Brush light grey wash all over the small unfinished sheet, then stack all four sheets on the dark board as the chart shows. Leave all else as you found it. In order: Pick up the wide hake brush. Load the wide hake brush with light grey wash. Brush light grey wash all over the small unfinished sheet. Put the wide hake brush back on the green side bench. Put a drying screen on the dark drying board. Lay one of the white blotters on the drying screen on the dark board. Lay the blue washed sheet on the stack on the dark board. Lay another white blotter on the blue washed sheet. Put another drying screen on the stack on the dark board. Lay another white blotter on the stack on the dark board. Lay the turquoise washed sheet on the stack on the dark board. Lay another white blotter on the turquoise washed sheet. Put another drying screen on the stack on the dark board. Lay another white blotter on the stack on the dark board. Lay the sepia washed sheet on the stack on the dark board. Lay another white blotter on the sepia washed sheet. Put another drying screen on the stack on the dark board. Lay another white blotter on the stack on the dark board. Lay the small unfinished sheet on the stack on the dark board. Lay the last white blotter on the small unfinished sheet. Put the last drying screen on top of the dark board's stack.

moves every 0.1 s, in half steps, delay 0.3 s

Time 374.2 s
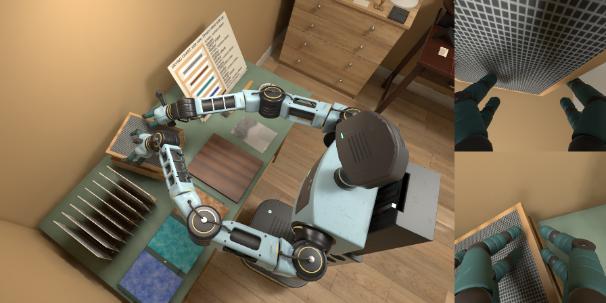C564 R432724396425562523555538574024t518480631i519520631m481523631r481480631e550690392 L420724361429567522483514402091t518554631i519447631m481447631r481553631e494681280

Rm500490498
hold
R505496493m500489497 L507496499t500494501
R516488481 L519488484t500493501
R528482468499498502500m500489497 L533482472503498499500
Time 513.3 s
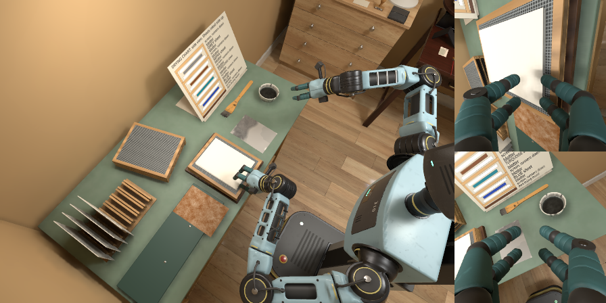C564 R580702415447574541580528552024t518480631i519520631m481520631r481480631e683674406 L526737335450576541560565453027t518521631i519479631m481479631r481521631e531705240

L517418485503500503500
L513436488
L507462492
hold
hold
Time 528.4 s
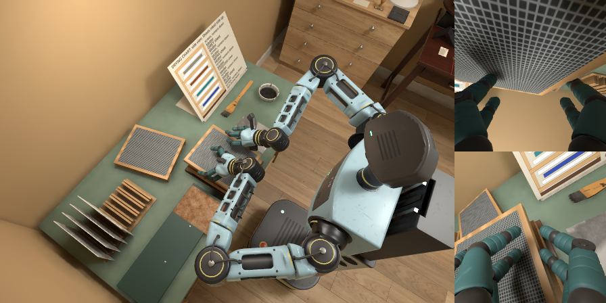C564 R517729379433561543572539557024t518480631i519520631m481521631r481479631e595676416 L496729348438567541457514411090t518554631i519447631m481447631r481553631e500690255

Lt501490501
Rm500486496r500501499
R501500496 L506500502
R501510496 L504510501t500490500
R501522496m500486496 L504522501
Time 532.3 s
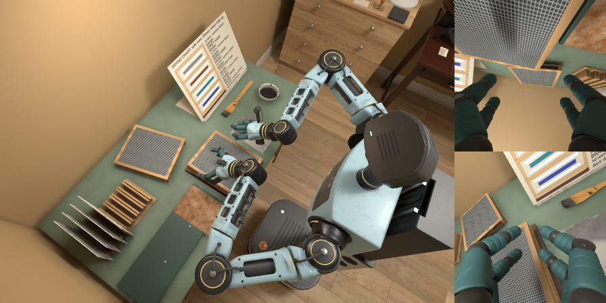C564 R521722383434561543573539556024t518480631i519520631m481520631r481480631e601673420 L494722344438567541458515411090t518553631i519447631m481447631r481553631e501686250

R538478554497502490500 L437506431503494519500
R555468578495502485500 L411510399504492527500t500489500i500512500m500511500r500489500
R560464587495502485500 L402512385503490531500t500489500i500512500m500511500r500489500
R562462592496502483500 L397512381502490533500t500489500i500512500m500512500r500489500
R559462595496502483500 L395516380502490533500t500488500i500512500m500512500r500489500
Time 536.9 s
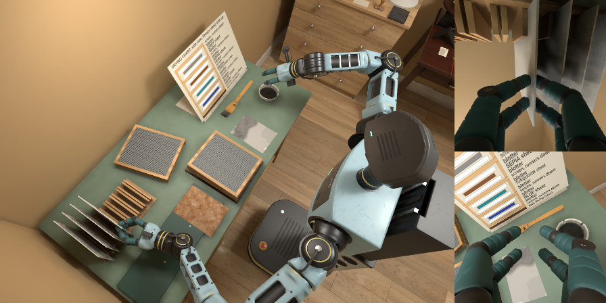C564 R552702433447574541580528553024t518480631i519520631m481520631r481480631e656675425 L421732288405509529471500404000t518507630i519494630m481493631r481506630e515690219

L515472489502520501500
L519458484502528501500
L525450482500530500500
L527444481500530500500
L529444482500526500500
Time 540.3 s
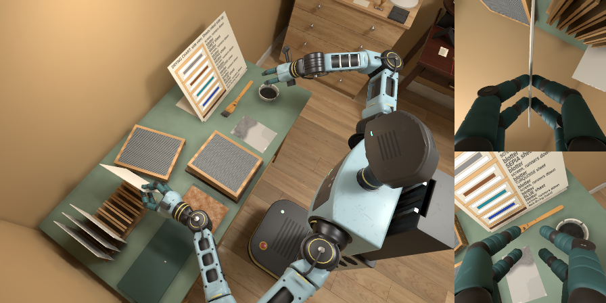C564 R553702433447574541580528553024t518480631i519520631m481520631r481480631e655676425 L446709319419522554459545421000t518507630i519494630m481493631r481506630e515685218

hold
hold
L503498499
hold
B499500500
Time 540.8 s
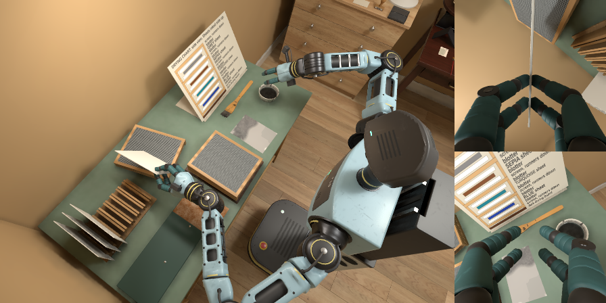C564 R553702433447574541580528553024t518480631i519520631m481520631r481480631e656676425 L454707330422527556467559426000t518507630i519494630m481493631r481506630e511685224

B492499504
B480498512
L506496496502500501500 B465496522
B452494529
B442492534
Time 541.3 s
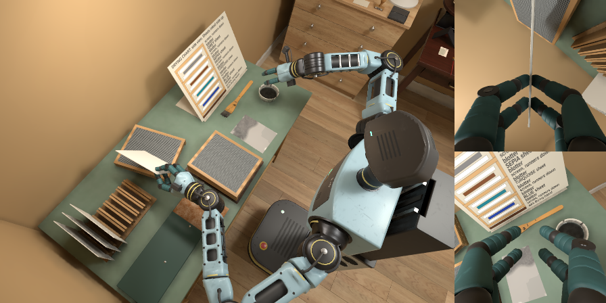C564 R553703432447575540580528553024t518480631i519520631m481520631r481480631e657676424 L455708329422527556468559426000t518507630i519494630m481493631r481506630e515685221

B437492537
B437492537
L499500502 B441492535
B449493530
L499500502 B460495524
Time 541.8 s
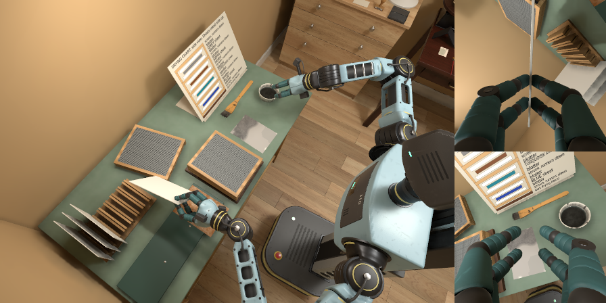C564 R564702412443574534573528562024t518480631i519520631m481520631r481480631e668676416 L478707299416526547476559423000t518507630i519494630m481493631r481506630e551685198

B474497515
hold
hold
hold
Li500522487m500523486
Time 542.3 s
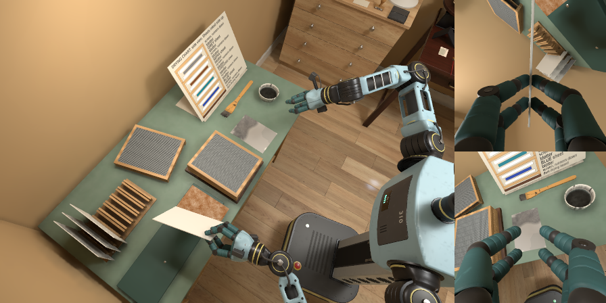C564 R574701399440574530568528568024t518480631i519520631m481520631r481480631e676676411 L499707278412526540482559421000t518507630i519494630m481493631r481506630e575685186

hold
hold
hold
hold
hold
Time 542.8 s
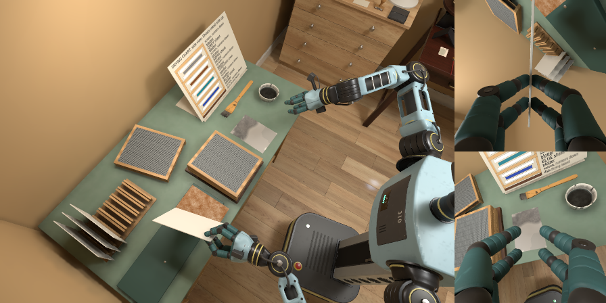C564 R573702399440574529568528568024t518480631i519520631m481520631r481480631e676676412 L497707278412527540483559421000t518507630i519494630m481493631r481506630e574685186

hold
hold
L517496533512500492500
L531498567524500484500
L543498597533500477500
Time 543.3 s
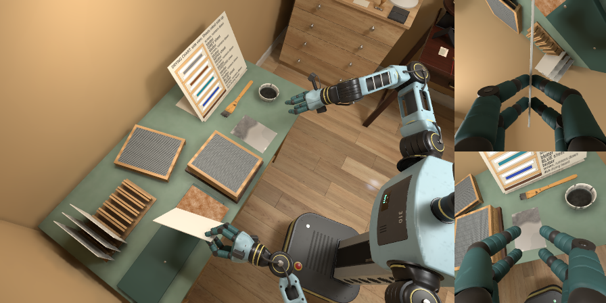C564 R573702399440575529568528568024t518480631i519520631m481520631r481480631e676676412 L497707278412527540483559421000t518507630i519494630m481493631r481506630e574685186

L548500610537498472500
L549502613540498471500
L552504612540498471500e451516577
L550510611540498471500e455516579
L550514611540498471500
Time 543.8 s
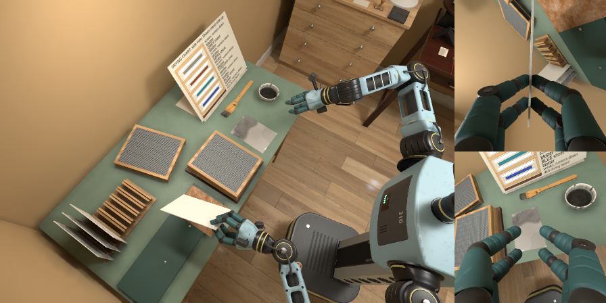C564 R573702399440575529568528568024t518480631i519520631m481520631r481480631e676676412 L503707292415530544491573432000t518507630i519494630m481493631r481506630e567687195

L549520613540500471500
L548522612539500473500
L546526611539498473500
L546532611539498473500r500480489e484544593
L543536612539498473500e490546593
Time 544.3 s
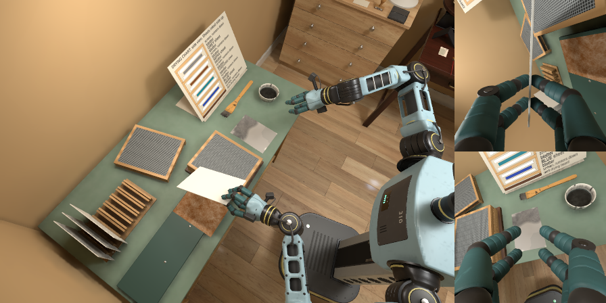C564 R573702399440574530568528568024t518480631i519520631m481520631r481480631e676676412 L512710314421534551508588453000t518507630i519494630m481493631r481506630e559692211

L539536606536500474500e498548590
L529528578527500481500e502536565
hold
hold
L503500503
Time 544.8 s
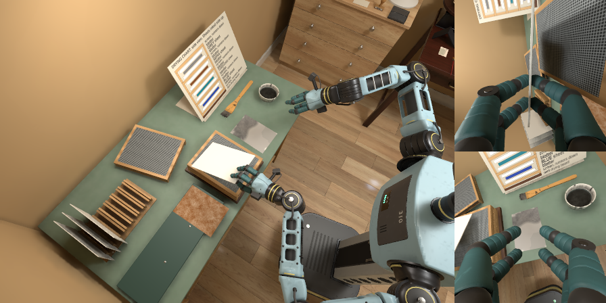C564 R573702399440575529568528568024t518480631i519520631m481520631r481480631e676676411 L520716336426535558525594476000t518507630i519494630m481493631r481506630e557700228

hold
hold
L500516496502500501500
L500534496
L499550493498500495500
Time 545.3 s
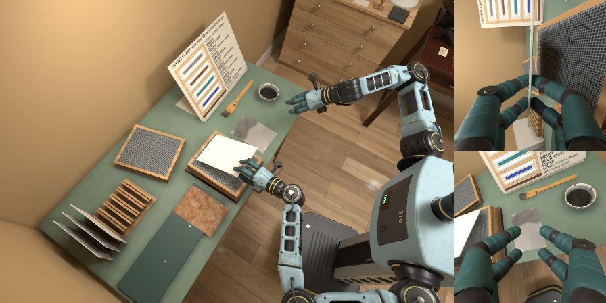C564 R573702399440574529568528568024t518480631i519520631m481520631r481480631e676676411 L521718340428534560528594480000t518507630i519494630m481493631r481506630e557701230

L501554492493500491500
L504554491483500482500
L508554490476500473500
L510554491470500466500e492478520
L509550493469502466500
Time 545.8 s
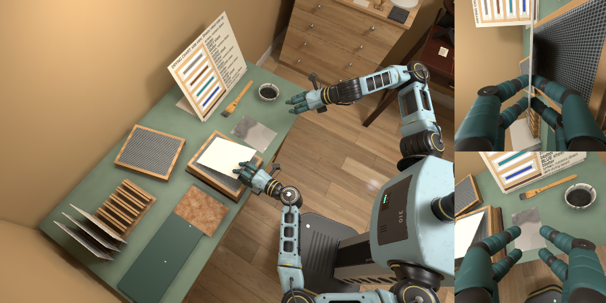C564 R573702399440574529568528568024t518480631i519520631m481520631r481480631e676676411 L521725339428537559530593479000t518507630i519494630m481493631r481506630e558704230

L507538494474502472500
Li500521488m500522487r500478487
hold
Li500520488m500520488
hold
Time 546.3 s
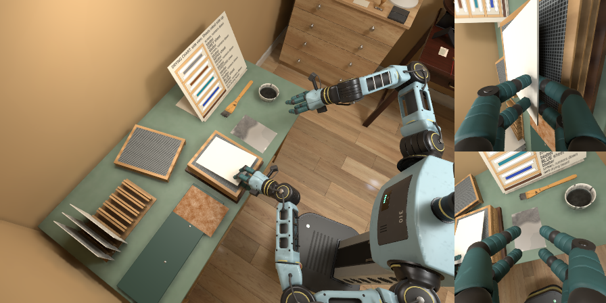C564 R573702399440574529568528568024t518480631i519520631m481520631r481480631e676676412 L523735338438559552546581464000t518508631i519495630m481494630r481508631e557701233

hold
L497498501494500493500t500489494i500515492m500516492r500482490
L495494502491500490500t500496499i500505498m500505498r500494498
L491492505486500486500t500501500i500499500m500499500r500501500
L491490507484500485500t500503500i500497500m500497500r500503500
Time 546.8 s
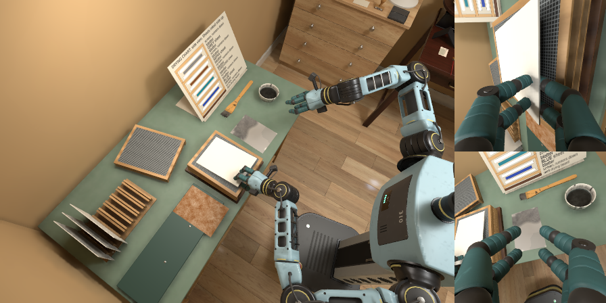C564 R573702399440574529568528568024t518480631i519520631m481520631r481480631e676676412 L523735338439561551548579462000t518508631i519495629m481494630r481508631e557701233

L491490507485500483500t500504499i500495500m500495500r500504499
L493490506487500484500t500512499i500485501m500485501r500511498
L503490499488500487500t500512499i500483501m500485501r500511498
L513492490491500490500t500507500i500490501m500491501r500507499
L523496481494500493500t500501500i500497501m500497500r500501500
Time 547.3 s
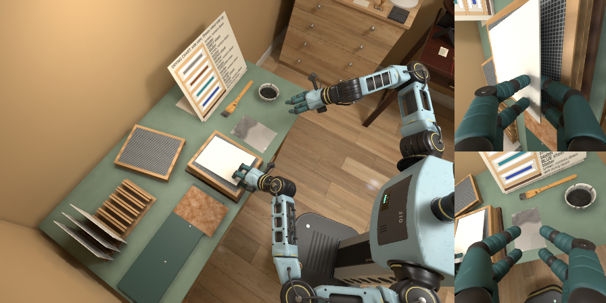C564 R573702399440575529568528568024t518480631i519520631m481520631r481480631e676676412 L521735339445570545554572456007t518513631i519490629m481490630r481514632e556697238

L527496476496500494500
L530494473t500499500
L530486473497500497500t500499500
L527466476498500499500
L523442479499500502500e494472487
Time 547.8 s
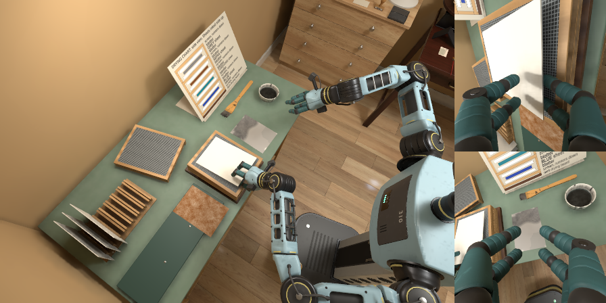C564 R573702399440574529568528568024t518480631i519520631m481520631r481480631e676676411 L524734337449575542559566453027t518522631i519478631m481479631r481522631e556696237

L520422482503500503500e494464489
L517416485
L513434490503500503500
hold
hold
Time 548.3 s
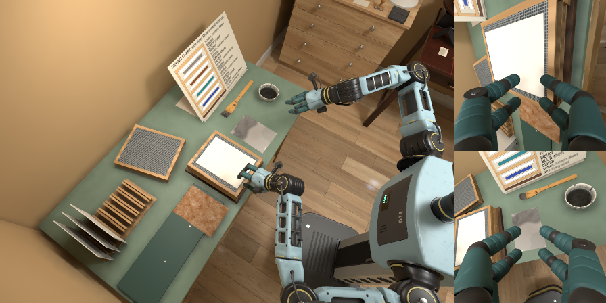C564 R573702399440575529568528568024t518480631i519520631m481520631r481480631e676676411 L529725333449575542558566453026t518521631i519479631m481479631r481521631e555692234

L501494496
hold
hold
hold
hold
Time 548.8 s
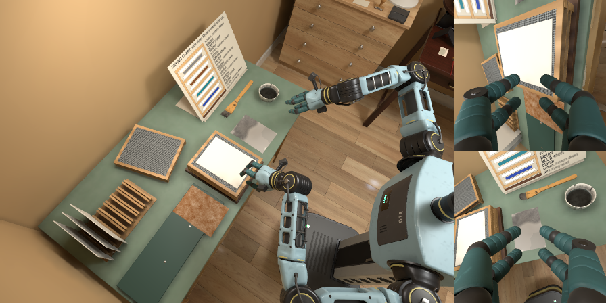C564 R573702399440574529568528568024t518480631i519520631m481520631r481480631e676676412 L530719332448574542558567453026t518521631i519479631m481479631r481521631e555690234

L500500496
hold
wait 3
L467508476506490507500
L433518453510482513500
L401528436511480515500
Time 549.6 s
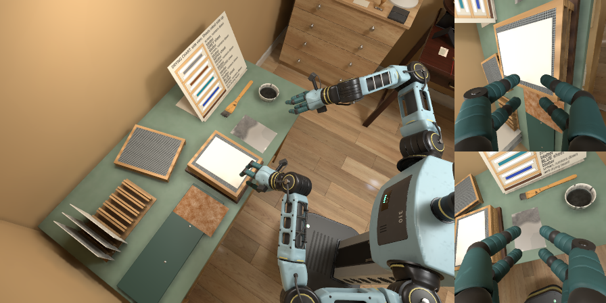C564 R573702399440574529568528568024t518480631i519520631m481520631r481480631e676676411 L529719332448574542558567453026t518521631i519479631m481479631r481521631e555690233

L386534430510484513500
L379540432507490509500e509516452
L377544435e508510460
L379552441
L382558444
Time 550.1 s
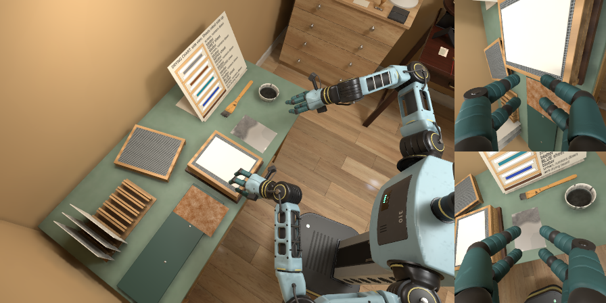C564 R573702399440574529568528568024t518480631i519520631m481520631r481480631e676676412 L515723324440568541557573462026t518521631i519479631m481479631r481521631e556694225

L385568449
L394572453
L424558465
hold
L484514491
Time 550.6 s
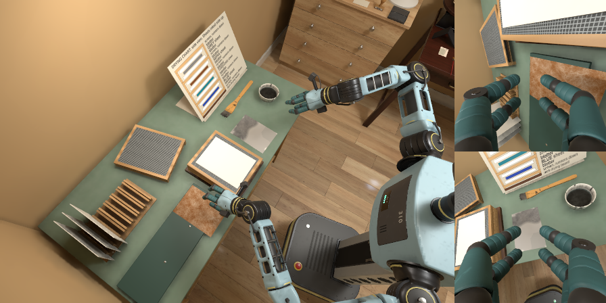C564 R573702399440574529568528568024t518480631i519520631m481520631r481480631e676676411 L492734314438567541557574464026t518521631i519479631m481479631r481521631e557696221

hold
hold
hold
hold
hold
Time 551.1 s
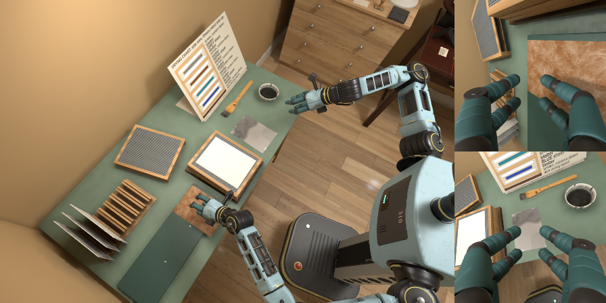C564 R573702399440574529568528568024t518480631i519520631m481520631r481480631e676676411 L484740310438567541556574464026t518521631i519479631m481479631r481521631e557698222

hold
hold
L502498501
hold
hold
hold
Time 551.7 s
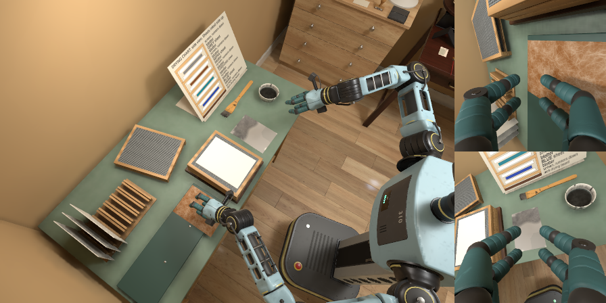C564 R573702399440574529568528568024t518480631i519520631m481520631r481480631e676676412 L484740310438567541556575464026t518521631i519479631m481479631r481521631e557698222

L491522505
L484546513498500499500
L481564514
L489566511
L514548493499500502500e504516500
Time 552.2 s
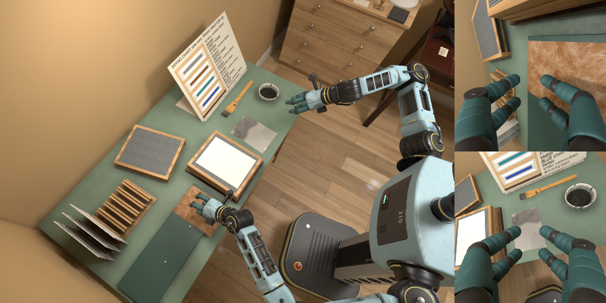C564 R573702399440574529568528568024t518480631i519520631m481520631r481480631e676676412 L484741311438567541556575464026t518521631i519479631m481479631r481521631e557699224

L536528476
L556512462
L563506456
L566504455r500503501
L562500458t500503501
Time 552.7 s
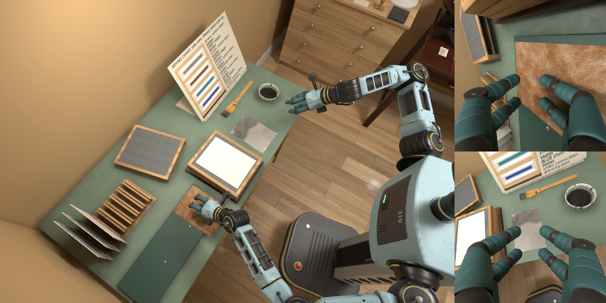C564 R573702399440574529568528568024t518480631i519520631m481520631r481480631e676676412 L484750311437567540556574463025t518519630i519479631m481479631r481519630e558702223

L548486467t500504501r500504501
L532468479
L532454480501500503500t500504501r500504501
L538450476502500505500t500501500r500501500
L532462479504500506500t500499500r500499500
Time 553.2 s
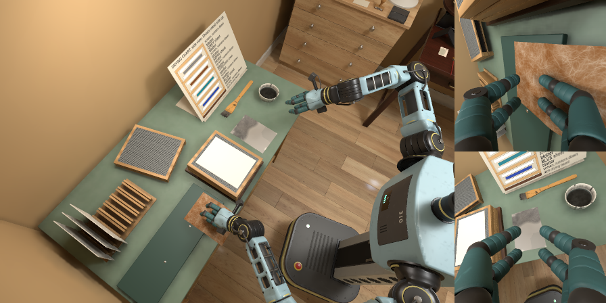C564 R573702399440575529568528568024t518480631i519520631m481520631r481480631e676676412 L495750304437567540556575464026t518521631i519479631m481479631r481520631e561702212

L522478483
hold
hold
hold
hold
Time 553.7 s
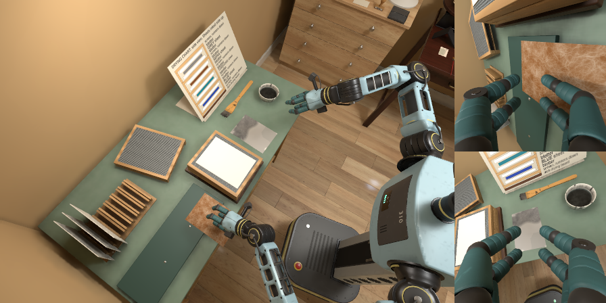C564 R573702399440574529568528568024t518480631i519520631m481520631r481480631e676676411 L500743301436564541554577465027t518522631i519479631m481479631r481521631e563700206

L535504477504500506500e515498469
L565510457508502512500e534500438
L593516436512502518500
L601520431515502521500
L592534438515502521500
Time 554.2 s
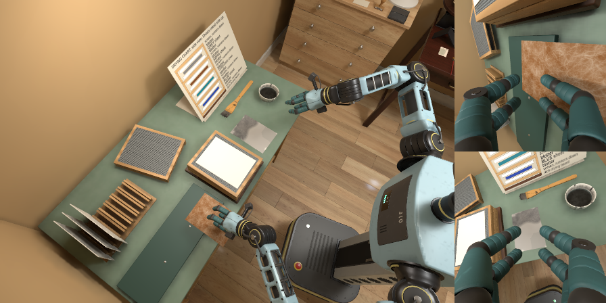C564 R573702399440575529568528568024t518480631i519520631m481520631r481480631e676676412 L502743299435563542553578465027t518521631i519479631m481479631r481521631e565700203

L574552450515502521500
L549576468514502523500
L528590483515502521500
L504574500512502518500
L486546514508502512500
